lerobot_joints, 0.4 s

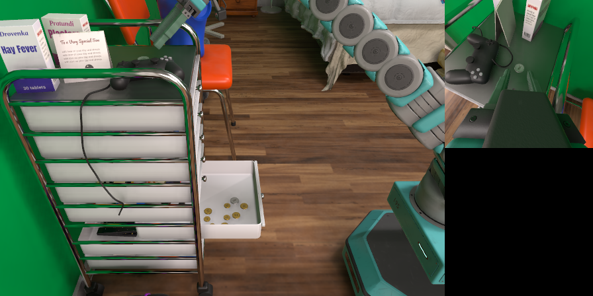R joints 8 17 10 1 21 30 -42, 807 -181 780, 70 26 -67, 35 -93 0, 37. Torso joints 122. Camera 649 612 1064, 0 -79 -61, -100 0 0
{"j1.pos": 7.7, "j2.pos": 16.6, "j3.pos": 10.3, "j4.pos": 0.8, "j5.pos": 21.1, "j6.pos": 30.1, "j7.pos": -41.8, "grip.pos": 47, "t1.pos": 122.3}

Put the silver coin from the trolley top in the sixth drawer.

{"j1.pos": 7.7, "j2.pos": 17.7, "j3.pos": 10.2, "j4.pos": -0.5, "j5.pos": 22.3, "j6.pos": 30.8, "j7.pos": -41.1, "grip.pos": 47, "t1.pos": 122.3}
